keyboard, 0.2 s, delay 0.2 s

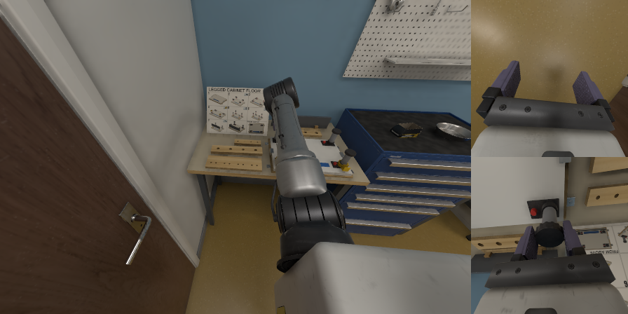R 259 520 790, 0 100 0, -100 0 1, 45. L 53 1098 -448, 27 84 -46, -96 19 -23, 94. Base. Head -85 44. Camera 1490, 0 69 72, 100 0 0

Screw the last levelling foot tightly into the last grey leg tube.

R> d1 z15
